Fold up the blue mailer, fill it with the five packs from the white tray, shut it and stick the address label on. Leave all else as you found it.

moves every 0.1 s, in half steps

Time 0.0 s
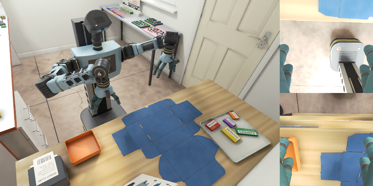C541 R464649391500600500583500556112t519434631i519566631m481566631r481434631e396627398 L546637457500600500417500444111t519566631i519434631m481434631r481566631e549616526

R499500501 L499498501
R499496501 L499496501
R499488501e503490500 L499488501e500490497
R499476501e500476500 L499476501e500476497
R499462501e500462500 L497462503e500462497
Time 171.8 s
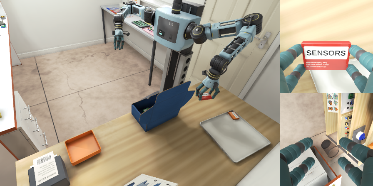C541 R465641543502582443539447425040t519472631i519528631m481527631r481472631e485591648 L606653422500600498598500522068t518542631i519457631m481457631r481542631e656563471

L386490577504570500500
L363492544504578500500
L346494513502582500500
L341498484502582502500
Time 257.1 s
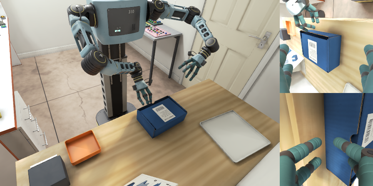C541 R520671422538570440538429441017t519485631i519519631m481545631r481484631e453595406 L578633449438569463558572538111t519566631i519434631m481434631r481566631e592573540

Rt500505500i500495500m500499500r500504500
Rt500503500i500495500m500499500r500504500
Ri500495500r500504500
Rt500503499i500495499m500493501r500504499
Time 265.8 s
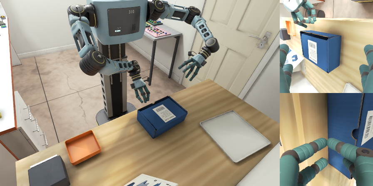C541 R516668424539571441539429441000t519494629i519508629m481535631r481495628e451595404 L578633449438569463558572538111t519566631i519434631m481434631r481566631e592573540

R416454482500480500500t500496502i500502502m500495500r500495503e431442448
R409450463500476500500t500485502i500513502m500487500r500483503e397436445
R407450449500474500500t500476502i500525502m500501500r500471503e354442452
R408450443500474500500t500469501i500535501m500515500r500464501e321454472
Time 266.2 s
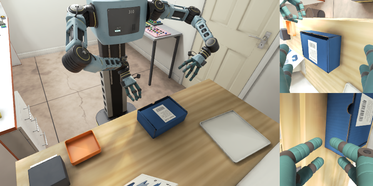C541 R502660419547571447546430446019t519482631i519517631m481526631r481483631e435585395 L578633449438569463558572538111t519566631i519434631m481434631r481566631e592573540

R411452435500474500500t500462500i500540500m500530500r500460500e301456498
R416454428497476501500t500462500i500539500m500535500r500461500e290458524
R420456422497476501500t500474499e297458553
R421458417498476499500t500486499i500516499r500484499e312456578
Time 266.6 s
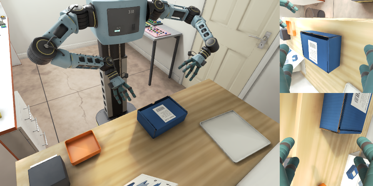C541 R488653408553572455554430453106t519438632i519560632m481560632r481440632e401578397 L578633449438569463558572538111t519566631i519434631m481434631r481566631e592573540

R423458414498476499500t500496499m500506499e333454592
R427458419498478499500i500502499e364454594
R447468442498484496500e416470571
hold
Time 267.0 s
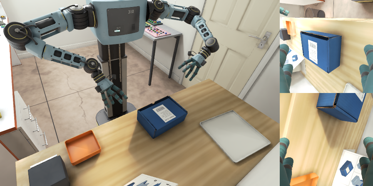C541 R476647395559571462560430461112t519434631i519566631m481566631r481434631e377571412 L577632449438569463558572538111t519566631i519434631m481434631r481566631e592573540

hold
hold
hold
hold
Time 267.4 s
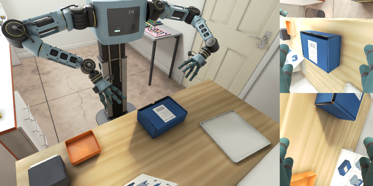C541 R475646394560570462559429462112t519434631i519566631m481566631r481434631e375570414 L578633449438569463558572538111t519566631i519434631m481434631r481566631e592573540

hold
hold
L499500502
hold
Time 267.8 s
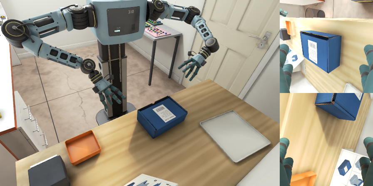C541 R475646394560570462559429462112t519434631i519566631m481566631r481434631e375570414 L578633449438569463558572538111t519566631i519434631m481434631r481566631e592573540

hold
hold
hold
hold
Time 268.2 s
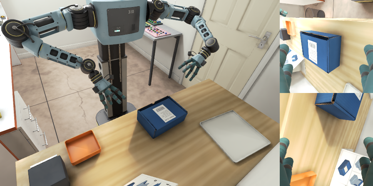C541 R475646394560570462559429462112t519434631i519566631m481566631r481434631e375570414 L578633449438569463558572538111t519566631i519434631m481434631r481566631e592573540

done
